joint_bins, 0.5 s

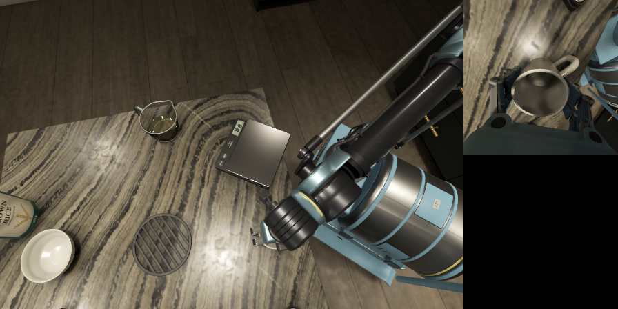R joints -74 -2 101 -1 89 120, 400 501 65, 0 1 -100, -72 -70 -1, 85. Camera 453 599 811, 22 -29 -93, -83 -55 -2

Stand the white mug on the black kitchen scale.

128 127 122 128 128 128 153
